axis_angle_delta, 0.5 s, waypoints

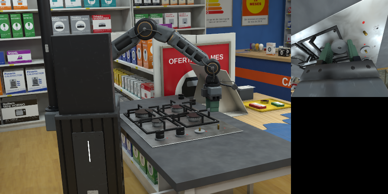R -41 -545 81, 0 0 -100, -99 -14 0, 43. Base. Camera -1466 -247 470, 98 0 -22, -1 -100 -5

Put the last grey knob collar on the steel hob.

position: -8.5 -0.8 0.1; rotation: -0.01 -0.09 -1.00 0.7; gripper: 3.0
base: 0.0 0.0 0.0
